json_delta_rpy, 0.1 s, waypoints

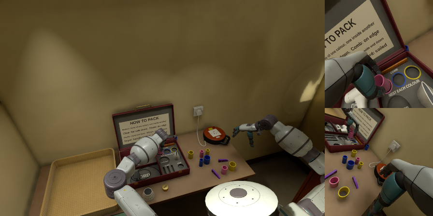R 710 -462 227, 0 -1 -100, 90 44 0, 119, tips 22 -14 152, 30 130 154, 6 130 155. L 934 106 112, 0 0 -100, -100 -4 0, 40, tips 21 -25 153, 30 -85 155, 6 -85 155. Base. Camera -149 355 1249, 80 -21 -57, -27 -96 -3

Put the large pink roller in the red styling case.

{"right": {"position": {"x": -0.1, "y": -0.1, "z": -0.2}, "rotation": {"roll": 0.4, "pitch": -0.3, "yaw": -0.5}, "thumb": {"thumb_x": 0.1, "thumb_y": 0.4, "thumb_z": 0.1}, "index": {"index_x": -0.3, "index_y": 0.3, "index_z": 0.3}, "middle": {"middle_x": 0.0, "middle_y": -0.8, "middle_z": -0.6}}, "left": {"position": {"x": 0.2, "y": 0.1, "z": 0.0}, "rotation": {"roll": 0.0, "pitch": 0.0, "yaw": -0.4}, "grip": 0.22, "thumb": {"thumb_x": 0.0, "thumb_y": -11.3, "thumb_z": -1.9}, "index": {"index_x": -0.6, "index_y": 6.8, "index_z": -1.0}, "middle": {"middle_x": 0.3, "middle_y": 4.9, "middle_z": -1.3}}, "base": {"forward": 0.2, "left": -0.6, "turn_left": 0.0}}
